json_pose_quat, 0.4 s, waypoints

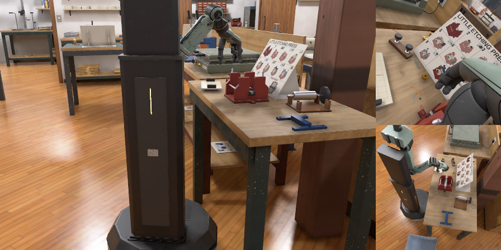R 240 -322 1066, 0 0 -100, 70 -71 0, 86, tips 20 3 149, 31 109 150, 9 109 150, -13 48 79. Base. Camera -1507 -285 1300, 94 9 -32, 10 -100 0
{"arm": {"position": [0.240, -0.322, 1.066], "rotation": [0.001, 0.925, 0.379, 0.000], "gripper": 0.086, "thumb": [0.020, 0.003, 0.149], "index": [0.031, 0.109, 0.150], "middle": [0.009, 0.109, 0.150], "ring": [-0.013, 0.048, 0.079]}, "base": [0.000, 0.000, 0.000]}

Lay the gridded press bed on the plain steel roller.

{"arm": {"position": [0.324, -0.264, 1.046], "rotation": [-0.003, 0.823, 0.568, 0.005], "gripper": 0.115, "thumb": [0.020, -0.013, 0.148], "index": [0.031, 0.122, 0.150], "middle": [0.009, 0.126, 0.150], "ring": [-0.013, 0.049, 0.079]}, "base": [0.000, 0.000, -0.001]}
